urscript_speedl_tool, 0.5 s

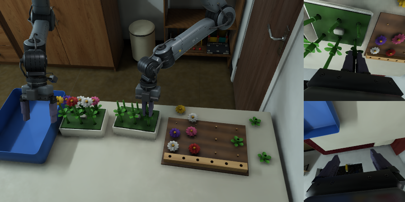R -446 746 574, -7 82 -57, 99 0 -12, 94. L -61 876 687, -7 94 -33, 97 0 -22, 15. Base. Camera 1787, -4 76 65, 100 5 0

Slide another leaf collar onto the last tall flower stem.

speedl(in_tool([0.000, 0.000, 0.000, 0.00, 0.00, 0.00]), a=5) # right
rq_move(0) # right
speedl(in_tool([0.001, 0.000, -0.001, 0.00, 0.00, 0.00]), a=5) # left
rq_move(163) # left
set_base([0.000, 0.000, 0.000])
